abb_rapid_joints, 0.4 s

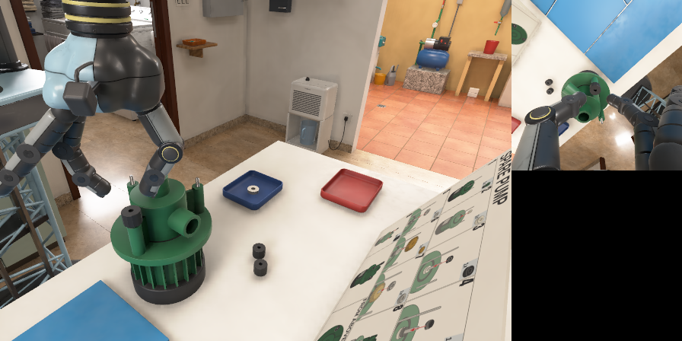R joints 14 21 0 110 -2 51 141, 626 -147 245, -5 -2 -100, -90 -44 5, 35, tips 0 -30 176, 30 124 158, 0 28 178, -30 125 157. Torso joints 564. Base. Camera 896 -412 467, -29 81 -51, 94 35 3
MoveAbsJ [13.8,21.3,0.0,110.0,-2.2,51.1,141.3], vmax, fine, tool0;
g_MoveTo 34.9;
Set_thumb [0.0,-30.4,175.8];
Set_index [30.3,123.7,157.9];
Set_middle [0.0,27.8,178.1];
Set_ring [-30.3,124.6,156.7];
Set_torso [564.2];
Set_base [0.0,0.0,0.0];

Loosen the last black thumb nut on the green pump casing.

MoveAbsJ [13.4,23.2,-0.4,111.3,-2.4,47.5,141.6], vmax, fine, tool0;
g_MoveTo 27.2;
Set_thumb [0.0,-26.3,174.8];
Set_middle [0.0,21.9,177.0];
Set_ring [-30.3,122.6,158.7];
